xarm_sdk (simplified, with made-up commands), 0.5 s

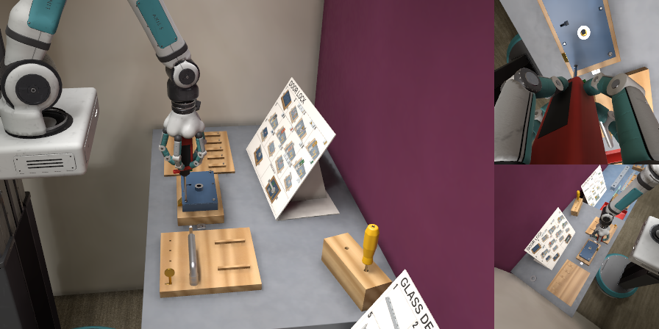R 384 100 1014, -2 2 -100, 23 -97 -2, 39, tips 0 -29 146, 24 -7 145, 13 22 145, -17 21 145, -27 -10 146. Base. Camera 355 -1101 1713, 14 85 -51, 99 -15 2
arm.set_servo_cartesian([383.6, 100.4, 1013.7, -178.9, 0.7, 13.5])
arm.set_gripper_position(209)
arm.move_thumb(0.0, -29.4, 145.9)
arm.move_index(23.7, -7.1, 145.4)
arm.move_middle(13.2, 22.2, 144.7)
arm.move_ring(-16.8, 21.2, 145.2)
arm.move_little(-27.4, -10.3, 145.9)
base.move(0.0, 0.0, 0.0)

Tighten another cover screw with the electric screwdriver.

arm.set_servo_cartesian([382.4, 100.4, 1011.0, -178.8, 0.7, 13.3])
arm.set_gripper_position(128)
arm.move_thumb(0.0, -1.3, 129.9)
arm.move_index(-8.2, 7.9, 120.8)
arm.move_middle(-0.9, -7.1, 123.8)
arm.move_ring(-5.8, -10.3, 124.8)
arm.move_little(6.7, -5.6, 125.2)
